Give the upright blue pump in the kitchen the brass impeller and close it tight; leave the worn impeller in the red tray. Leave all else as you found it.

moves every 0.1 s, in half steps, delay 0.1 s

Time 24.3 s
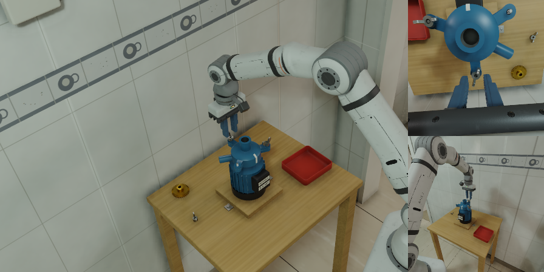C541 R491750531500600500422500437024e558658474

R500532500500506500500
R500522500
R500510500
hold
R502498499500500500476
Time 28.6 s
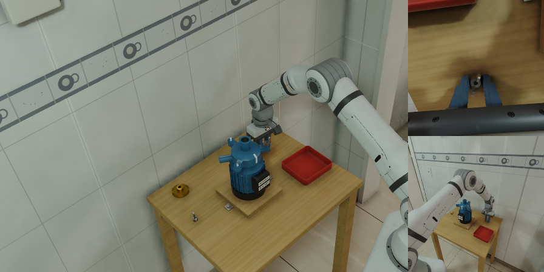C541 R519805567500600500418500443022e559688506

R502484499
R502454499
R500422497
R500402490500498500500
R498396476500496500500
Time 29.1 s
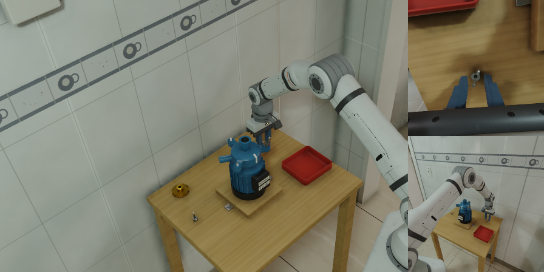C541 R519797567500600500418500443026e561683504

R496398460500494500500
R495404443500496500474
R493412431499496498500
R493416424499496498500
R491418422499496498500
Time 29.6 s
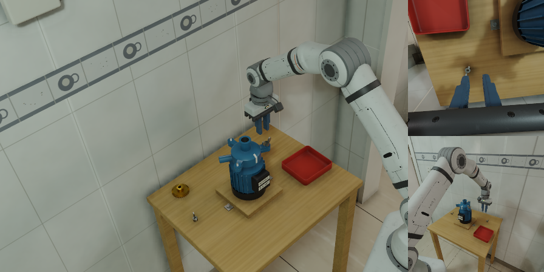C541 R518771555500600500420500440016e565664490

R494418423500496500500
R494418423498496501500
R494426425498496501500
R493440431499496498500
R495466445499496498500
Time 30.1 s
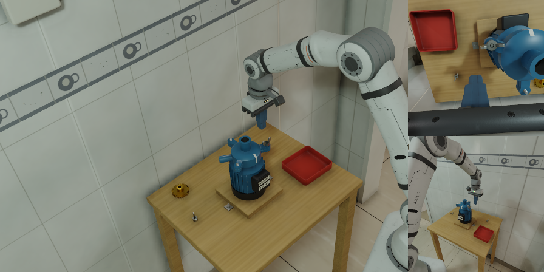C541 R516750535500600500422500437000e571649472

R495500465
R498518481498498501500
hold
hold
hold
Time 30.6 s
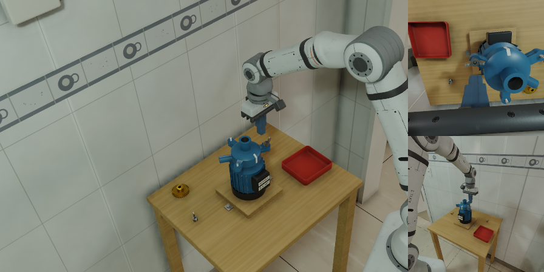C541 R515748526500600500424500435000e573646467

R500514500
R499526498
R492528491
R488520479
R492512471
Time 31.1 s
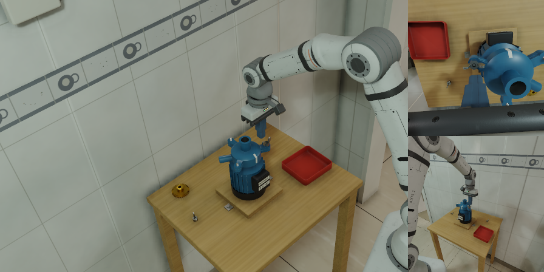C541 R515752526500600500424500435000e572647468

R499504470
R507500474500502500500
R517500473
R532500476
R547498485
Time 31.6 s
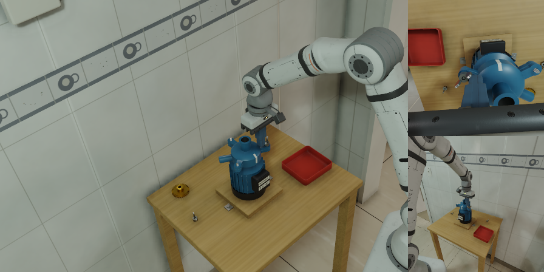C541 R515754519500600500423500436000e573645464

R549498510
R540498534
R517500553
R488500556
R459500538
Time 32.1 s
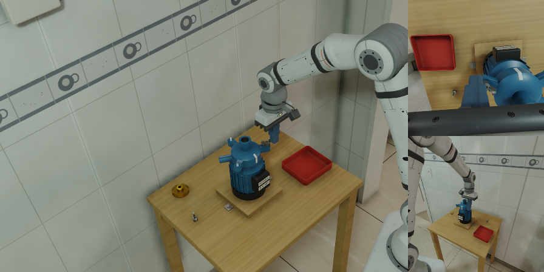C541 R524753523499600500423499436000e577644465

R446500515
R449500482
R462498459
R490498446
R519498447
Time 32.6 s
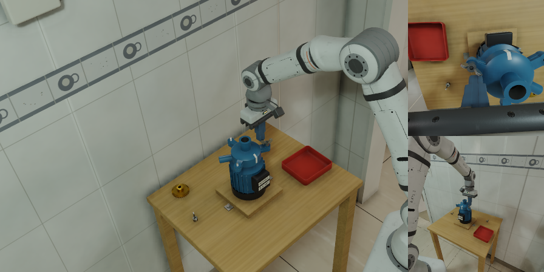C541 R514753524500600500424500436000e571647467

R544498465
R554500490
R549500522
R535500544
R507498553
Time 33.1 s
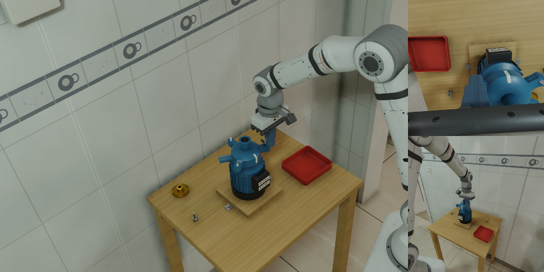C541 R522753519499600500423500436000e577643462

R477500552
R454500529
R445500505
R453498474
R468498454
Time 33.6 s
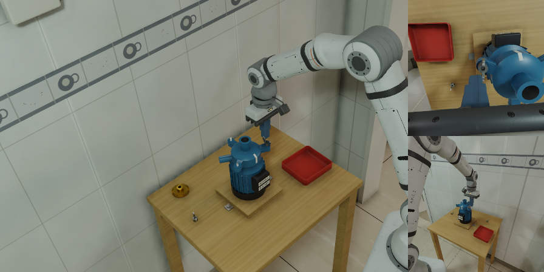C541 R517753527500600499423500436000e572647469

R499500444
R528498452
R548498474
R554498500
R545500530
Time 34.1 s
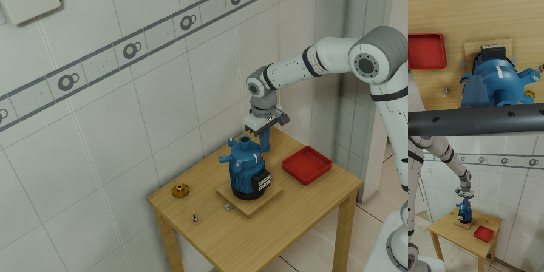C541 R518753517500600500423500436000e575644462

R527500550
R495500555
R467500545
R451500522
R445500495
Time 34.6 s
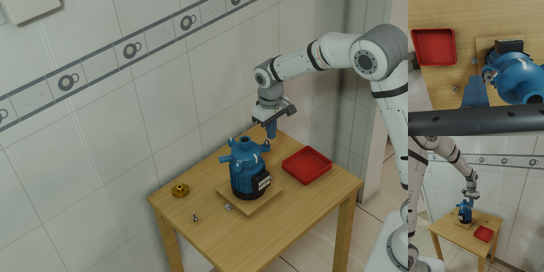C541 R521753527500600499424499436000e575646468

R457498465
R477498449
R511498447
R533496458
R528484477
